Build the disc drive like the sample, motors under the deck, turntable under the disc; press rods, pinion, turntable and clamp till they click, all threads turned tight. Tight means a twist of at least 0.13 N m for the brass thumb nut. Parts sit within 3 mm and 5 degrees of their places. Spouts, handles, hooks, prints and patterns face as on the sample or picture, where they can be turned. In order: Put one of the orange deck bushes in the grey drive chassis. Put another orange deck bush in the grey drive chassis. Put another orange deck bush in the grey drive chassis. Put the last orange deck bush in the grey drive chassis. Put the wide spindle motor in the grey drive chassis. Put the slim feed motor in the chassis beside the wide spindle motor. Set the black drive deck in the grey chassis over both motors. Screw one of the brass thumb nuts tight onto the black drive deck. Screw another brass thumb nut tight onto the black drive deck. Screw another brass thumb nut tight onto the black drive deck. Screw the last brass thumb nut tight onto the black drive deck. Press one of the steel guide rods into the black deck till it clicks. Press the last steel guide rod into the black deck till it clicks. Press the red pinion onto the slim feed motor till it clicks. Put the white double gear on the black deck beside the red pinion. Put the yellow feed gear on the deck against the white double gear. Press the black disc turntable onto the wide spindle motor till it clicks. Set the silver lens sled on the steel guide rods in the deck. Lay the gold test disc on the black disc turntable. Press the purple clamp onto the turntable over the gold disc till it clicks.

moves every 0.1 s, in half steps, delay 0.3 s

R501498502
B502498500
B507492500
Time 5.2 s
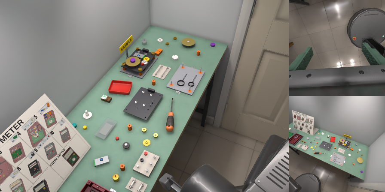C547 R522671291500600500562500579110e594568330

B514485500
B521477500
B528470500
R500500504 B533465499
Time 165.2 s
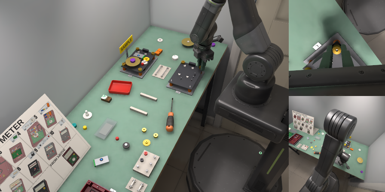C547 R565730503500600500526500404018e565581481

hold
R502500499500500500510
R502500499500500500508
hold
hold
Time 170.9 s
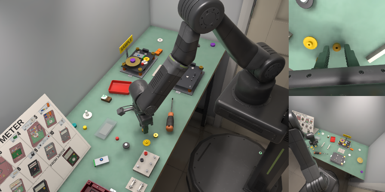C547 R490737413500600500463500593033e536598414

hold
R500500500500500500467
hold
R503498501
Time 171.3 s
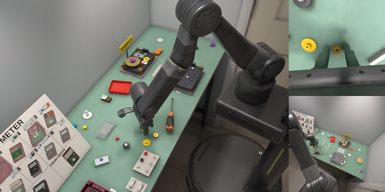C547 R490739413500600500463500593033e536599414

hold
hold
hold
hold
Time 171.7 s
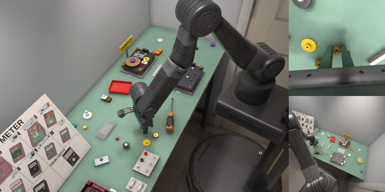C547 R490739413500600500463500593017e535599414

hold
R503484501
R504466503500496500500
R508440512500480500500
R515422528500462500500
R529422557500438500500
R544440583500418500500
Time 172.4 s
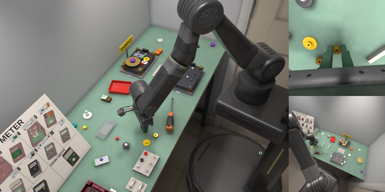C547 R491734414500600500460500592017e540594416

R551464600500408500500
R555484607500402500500
R555496609500400500500
R555498609502400499500
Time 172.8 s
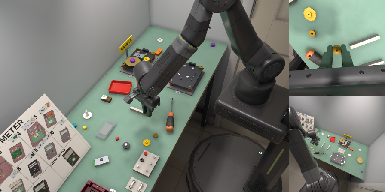C547 R498719428500600500420500560017e550583427

R555498609503400501500
R555500609503400501500
R555500607501402502500
R552502601500404500500
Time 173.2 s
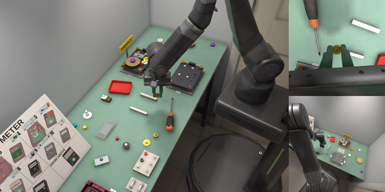C547 R510718451500600499401500490017e555579440

R544506585502418499500
R535510565502436499500
R522512543502460499500
R514510524500482500500
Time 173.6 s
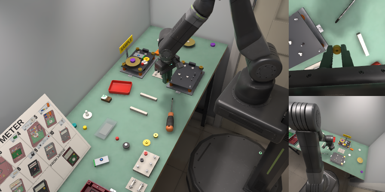C547 R521718474500600499432499427017e558578453

R507506510
hold
R499500498503500501500
hold
